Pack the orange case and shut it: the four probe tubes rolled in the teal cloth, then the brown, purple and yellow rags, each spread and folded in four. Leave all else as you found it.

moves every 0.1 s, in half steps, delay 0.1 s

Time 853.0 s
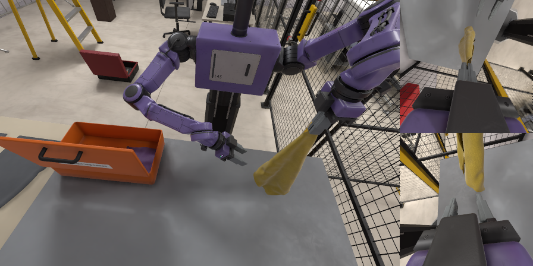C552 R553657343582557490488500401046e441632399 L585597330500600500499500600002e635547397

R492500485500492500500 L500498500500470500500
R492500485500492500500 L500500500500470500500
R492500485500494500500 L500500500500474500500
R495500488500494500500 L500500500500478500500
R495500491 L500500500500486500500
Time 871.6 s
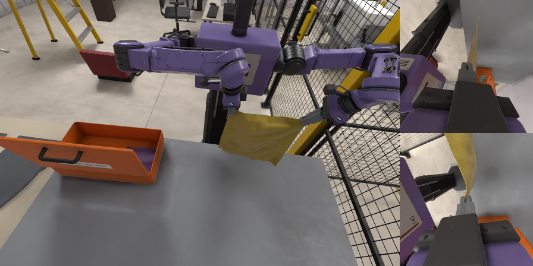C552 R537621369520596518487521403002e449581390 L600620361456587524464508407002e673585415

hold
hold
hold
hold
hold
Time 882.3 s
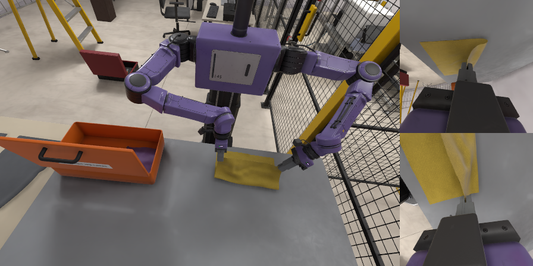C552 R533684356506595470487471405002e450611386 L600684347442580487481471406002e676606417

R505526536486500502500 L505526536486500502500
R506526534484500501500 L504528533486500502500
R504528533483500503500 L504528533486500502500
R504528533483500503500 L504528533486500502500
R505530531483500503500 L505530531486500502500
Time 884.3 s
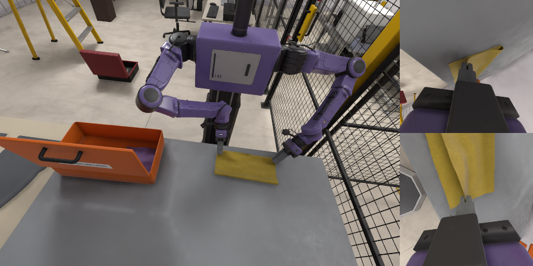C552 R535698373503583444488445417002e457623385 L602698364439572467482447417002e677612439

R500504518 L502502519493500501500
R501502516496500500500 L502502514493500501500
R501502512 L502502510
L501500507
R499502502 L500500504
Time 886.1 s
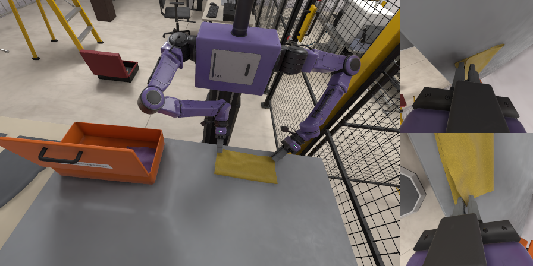C552 R536698377503582442488443419012e459624385 L603699367438570464483444419013e676613444

R500480513 L505492504
R501466521e496498500 L510486507
R503456521504508495506 L514478509
R506452514509518491500 L518472509501500498500
R509454504513528486506 L521468508504500497503
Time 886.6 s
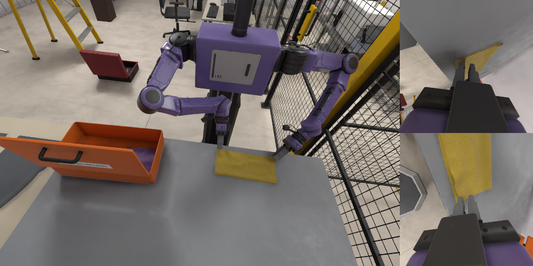C552 R536692380502582443485444418018e458623385 L605696369438570464483444419013e675613451

R512456499515530483500 L522468504507500495500
R512460495516532481504e493494501 L522470500510500494506
R512462495516532481500 L521472494513502491500
R515466492515534483504 L517474493514502489503
R520472490514534485500 L518474491514504489500
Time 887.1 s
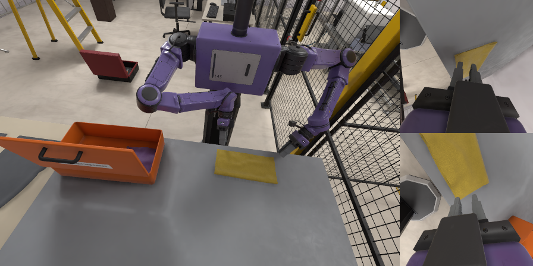C552 R538683380502588452461456419027e457622385 L609689369441575468480449416019e675611454

R528478489511534486503e522496491 L518474491514502489503
R531484486511534486500e529500492 L518474491514502489500
R533486487511536486504e527500491 L518474491514504489503
R531486486509536486500e529496490 L517474488513504491500
R531484486509536486503e529494490 L516472486512504490503
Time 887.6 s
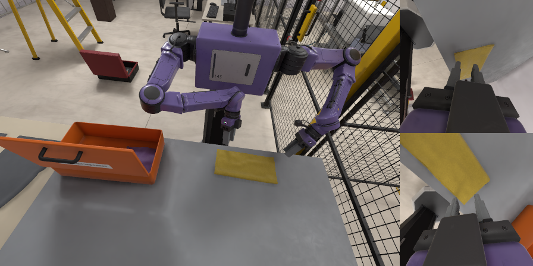C552 R545678377500592462433471431038e463620383 L614683367448583479474462411028e676608449

R531484486509536486500e529494492 L515470483512504490500
R533486487511536486503e526494493 L516468481510506489503
R533486487511536486500e526492493 L514468480510506489500
R532486484509536486503e523496493 L512468479508506488503
R532486484509536486500 L511468477507506490500
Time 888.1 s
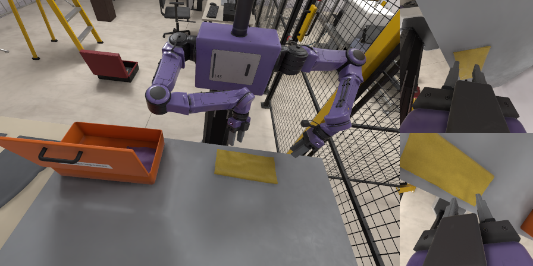C552 R552675374500595469414484452047e470619381 L617676363455588489468472410037e677607442

R532490484510536489500 L511468477507506490503
R532494484509538491500 L513468477507506490500
R533496483510538494500e536496495 L512468479507508490500
R531498482510538494500 L512468479507508490500
R531500482511536492504 L512468479509506491505
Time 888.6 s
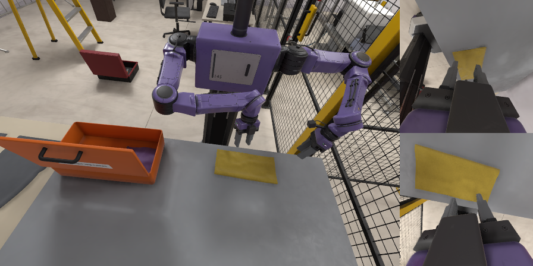C552 R560673370499597476403493478047e477617379 L620668358461592496461479410040e678605434

R531500482511538492500 L513468477510506489500
R530500484510534494500e532496498 L512470479507506490500
R525500485509530495500e527502500 L511474483506506492500
R520500490506522496500 L508480488503504493500
R513500495504514497500 L504486491
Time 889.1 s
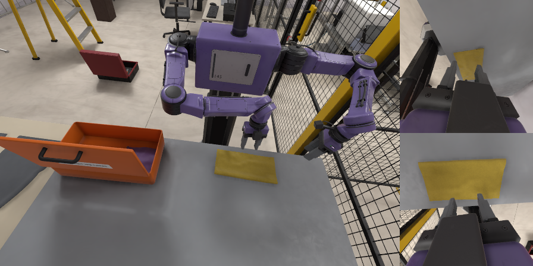C552 R566673366498599485400499505051e484617379 L623662353468595503456488411045e677604427

R507500499501508498500 L502492496502500496503
R501498498
hold
hold
R500500500
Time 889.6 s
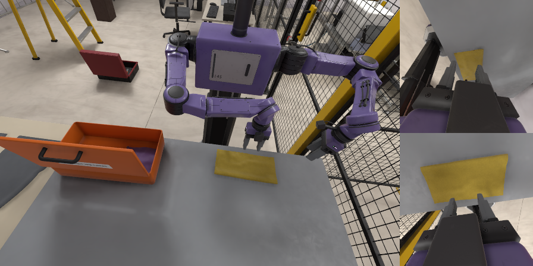C552 R567673365498599486401499510051e485616379 L624660352470595504455489411048e677604426

L500500500
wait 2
R500506500
R499512497502502501500
R500522496503502499500
R500532491503504499500e502524505
R499544488503504499500e501532507
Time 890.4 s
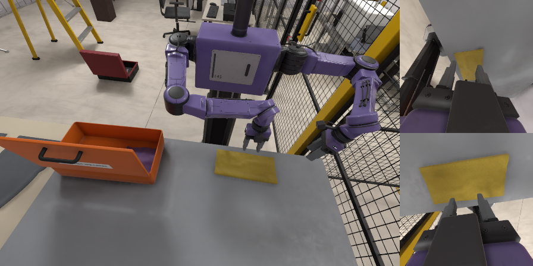C552 R568675365498599486401499511051e485617379 L624660352470595504455489411048e677604426

R498556486503504499500e502538510
R498562486503504499500e504538511
R500566487504504497500e504536511
R499566488503504499500e505536512
R499564488501504498500e505534512
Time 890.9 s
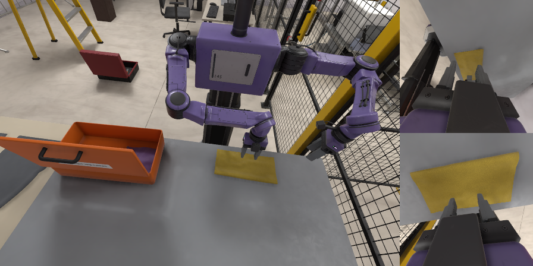C552 R567689362498599489401500514051e486627382 L624660352470595504455489411048e677604426

R500554491e505530512
R500546496
R499532497
R498520499
hold
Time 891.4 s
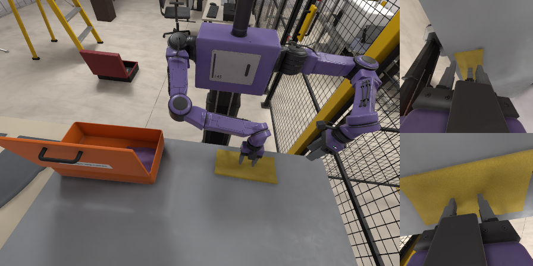C552 R567700360498599490401500516051e487631384 L624660352470595504455489411048e677604426

R500504500
hold
hold
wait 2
R498504499
R498506499
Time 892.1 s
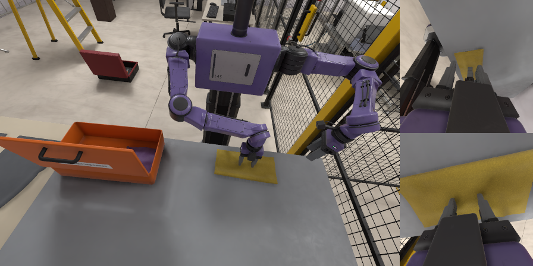C552 R567700360499599490401500516051e487632384 L624660352470595504455489411048e677604426

R498508499
R500508500
R500508500
R500508500500500500497
R500508500
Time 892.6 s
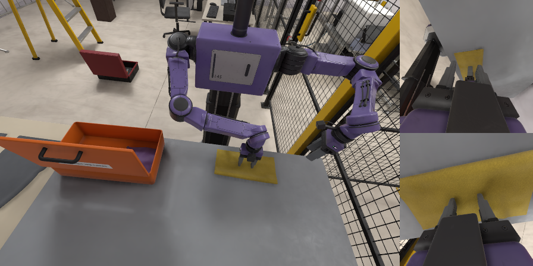C552 R567702360499599490401500516048e488632384 L624660352470595504455489411048e677604426

R500508500500500500490
hold
R500506500
hold
R500506500500500500490
hold
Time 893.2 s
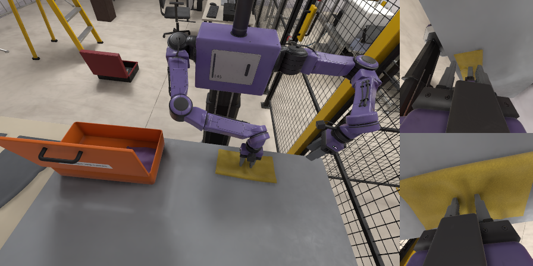C552 R567702360498599490401500516038e488632384 L624660353470595504455489411048e677604426

hold
hold
R500506500500500500490
hold
hold
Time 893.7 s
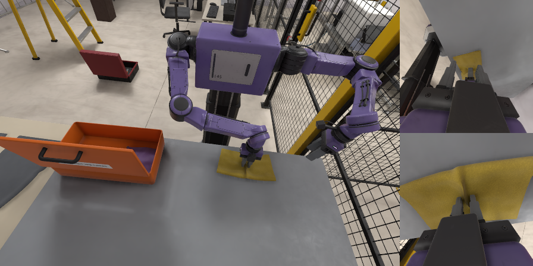C552 R567702360498599490401500516019e488632384 L624660353470595504455489411048e677604426

hold
R500506500500500500490
hold
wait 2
R500506500500500500494
R500506500500500500494
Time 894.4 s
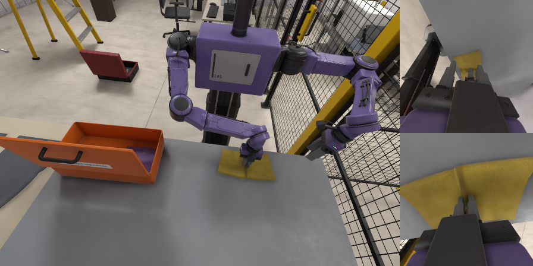C552 R567702360498599490401500516011e488632384 L624660353470595504455489411048e677604426

hold
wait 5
R498504499
R498498499
R498490499
R500478500
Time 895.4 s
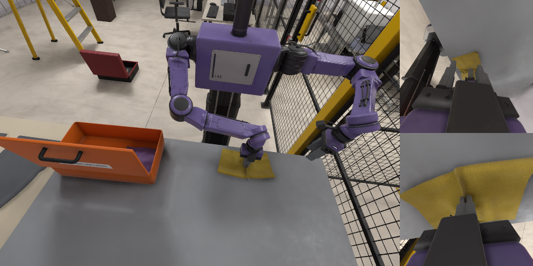C552 R567702360498599490401500516004e488632384 L624660353470595504455489411048e677604426

R500464500
R498456499e495482493
R498452499503498499500
R499452497
R501450498504498500500
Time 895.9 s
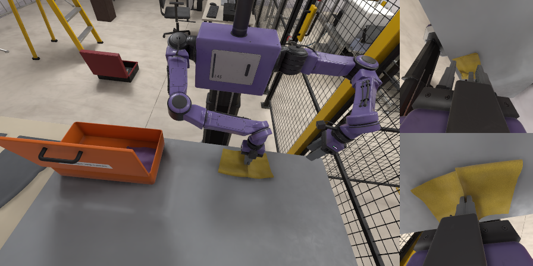C552 R567694360499599490401500515003e486628382 L624660352470595504455489411048e677604426

R500452500e499478493
R501450498504498500500e499478493
R499452497504498500500e496480494
R497450496504496500500e495474493
R496452498504496500500e496476494
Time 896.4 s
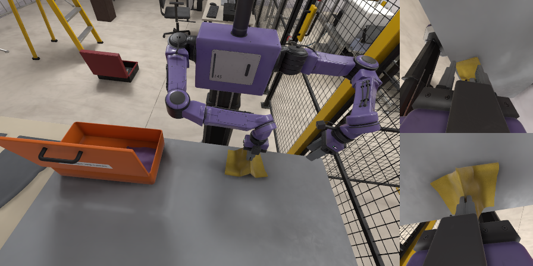C552 R567683359499600493401500514003e486623380 L624660352470595504455489411048e677604426

R496450498504496500500e496474494
R496452498504498500500e496472494
R496450498504498500500e498476495
R494452499504498500500
R494452499504496500500
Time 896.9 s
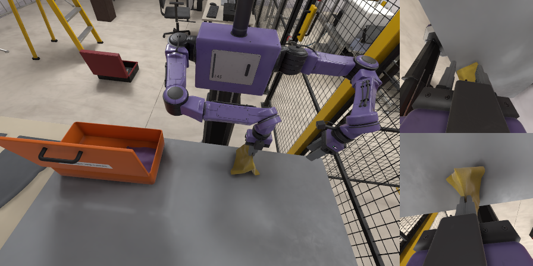C552 R566672359500600496401500511003e485617379 L624660352470595504455489411048e677604426

R494454499504496500500
R494458499504498500500
R496466500504498500500
R496476498e498490499
R498484499e500498500
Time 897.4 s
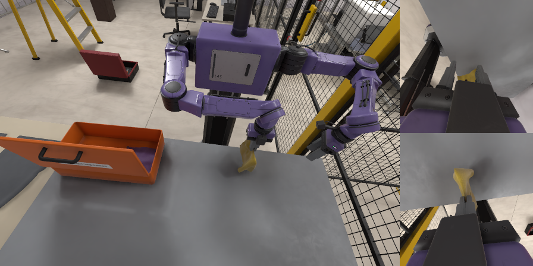C552 R565662358500600499400500509003e483611378 L624660352470595504455489411048e677604426

hold
hold
hold
hold
hold
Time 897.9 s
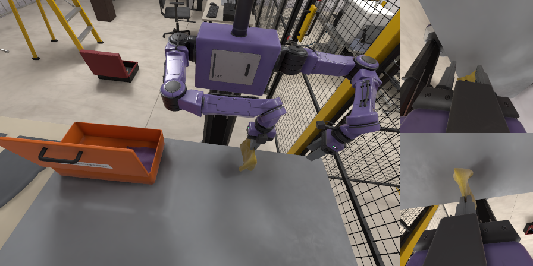C552 R565660358500600500400500509003e483610378 L624660352470595504455489411048e677604426

hold
hold
hold
hold
hold
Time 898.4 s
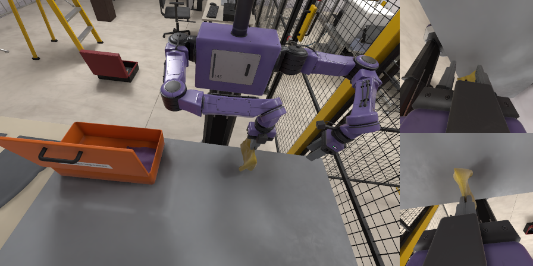C552 R565660358500600500400500509003e484610378 L624660352470595504455489411048e677604426

hold
hold
hold
hold
hold
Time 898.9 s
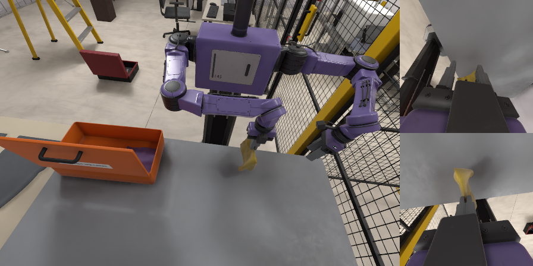C552 R565660358500600500400500509003e484610378 L624660352470595504455489411048e677604426

hold
hold
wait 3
R496498500
R488496501
R476494499501500498500
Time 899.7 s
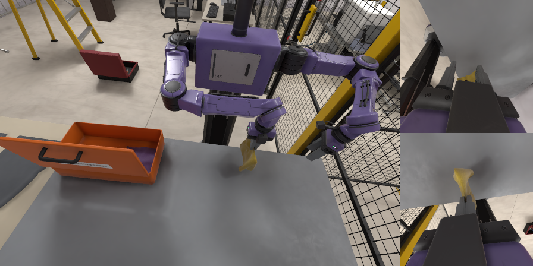C552 R565660358500600500400500509003e483610378 L624660352470595504455489411048e677604426

R462492500500500496500
R447488499e440500504
R436486500500500496500e432502507
R429486499500498496500e428504512
R429486499500498496500e426504515
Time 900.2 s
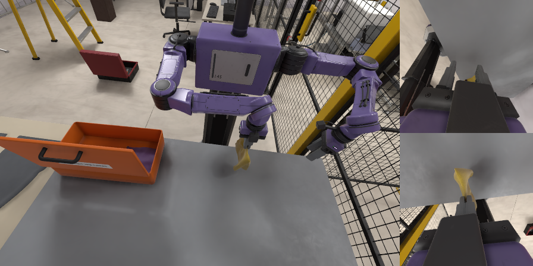C552 R556658358503600500400503509003e473610379 L624660352470595504455489411048e677604426

R428484498500500496500e429504519
R428486498500500496500
R428488498501500494500
R428490498501500494500e431502529
R427492495501500494500e433506532
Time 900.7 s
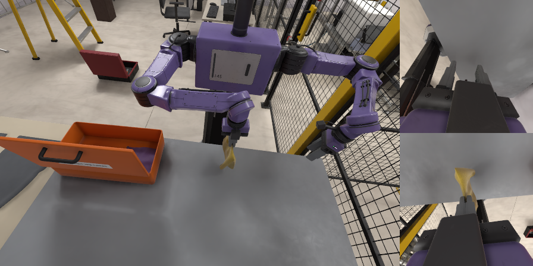C552 R538655358508600499401508508003e453611385 L624660352470595504455489411048e677604426

R427492495500500496500e436510536
R428492496501500494500e436510540
R428494496501500494500e440510542
R427494495501500494500e441506545
R427494495501500494500e444506546
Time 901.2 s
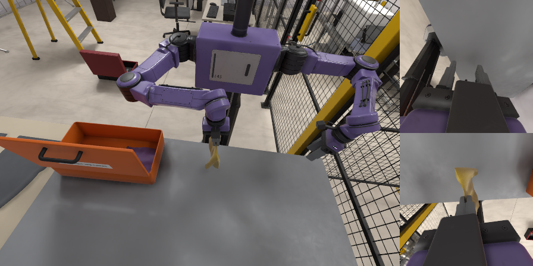C552 R523653357513599499401513508003e441613392 L624660352470595504455489411048e677604426

R428496496499500493500e444506551
R428498496499500493500e448506552
R428500498499500493500e451506554
R428500498500500491500e455506556
R428500501500500491500e455506560
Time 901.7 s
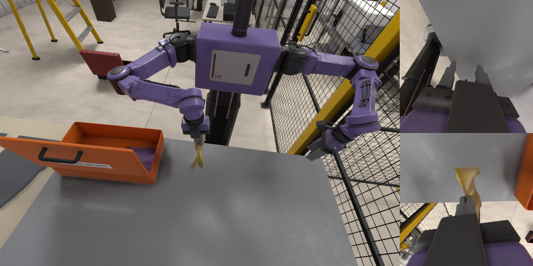C552 R507652356519598498402519508003e429614404 L624660352470595504455489411048e677604426

R428502501500500491500e460502559
R428504503500500491500e461498561
R428504501501500489500e467500559
R428506501499500488500
R430508502499500488500
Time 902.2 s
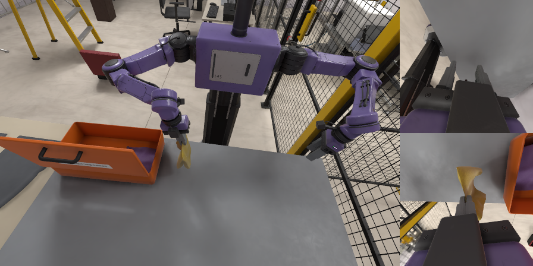C552 R489653356527596498404527508003e418615420 L624660352470595504455489411048e677604426

R431512504500500487500
R431516504499500484500
R433518505498500481500
R433522505498500481500
R437526507499500479500
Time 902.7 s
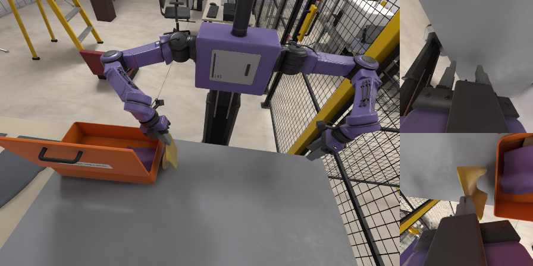C552 R475656357537593497408538507003e414613432 L624660352470595504455489411048e677604426

R437528505500500482500
R437530505500500482500
R437532505499500484500
R439536506499502488500
R439538506500502491500
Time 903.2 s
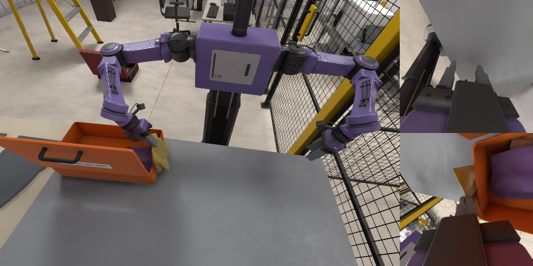C552 R459663358552586496415552507003e411610442 L624660352470595504455489411048e677604426

R440542504499500493500
R442544505e501512507
R444546506499500497500
R444548506
R445548504
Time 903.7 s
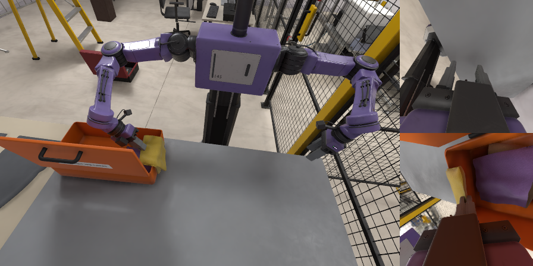C552 R447672360555583496417556507003e411611444 L624660352470595504455489411048e677604426

R445548504
R444548506501500503500
R442548505
R442546505500500504500
R442544505500500504500
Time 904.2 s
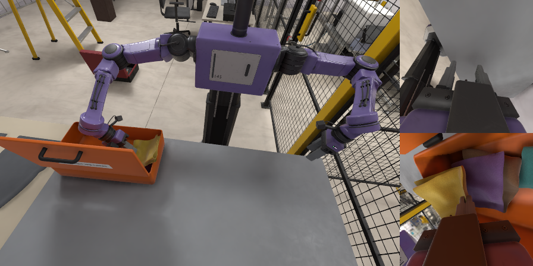C552 R434682361555583496417555507003e411614443 L624660352470595504455489411048e677604426

R449538504
R456530503
R470520503
R481512502501500503500
R490506502
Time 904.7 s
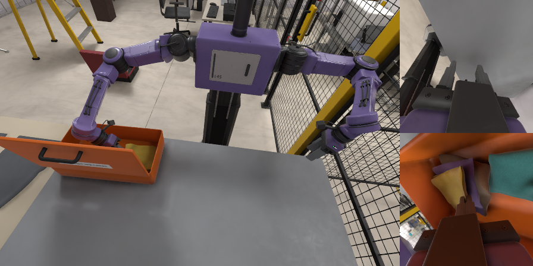C552 R423691362554584496416554507003e412617441 L624660352470595504455489411048e677604426

hold
R498500499499500502500
hold
hold
hold
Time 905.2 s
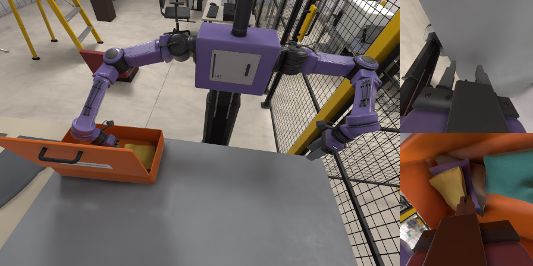C552 R422691362553585496415553507003e412617441 L624660352470595504455489411048e677604426

R497500501
R496502500
R491504500
R487506500498500499500
R488506501
R491504500498500499506
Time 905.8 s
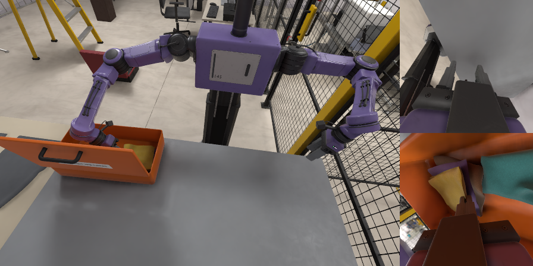C552 R420692362553585496415553507003e412617440 L624660352470595504455489411048e677604426

L500500500
R498500499500500500509
R500500500
hold
R497496501
